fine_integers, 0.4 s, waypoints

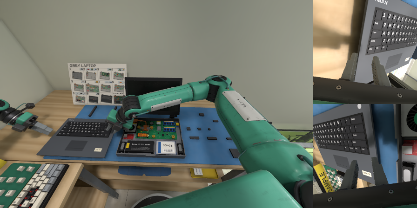R 492 132 890, 16 59 -79, -21 -76 -61, 27. L 581 474 860, -16 -60 -78, -20 -76 62, 29. Base. Camera 137 -17 1341, 73 -17 -66, -23 -97 0
49234,13185,89019,-24627,3328,-1139,2664,58120,47386,85984,24529,-3242,-1131,2866,0,0,0

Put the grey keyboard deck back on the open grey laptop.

49007,13959,86122,-24574,3320,-1166,2663,58139,47394,85954,24527,-3241,-1134,2866,-1,2,-2
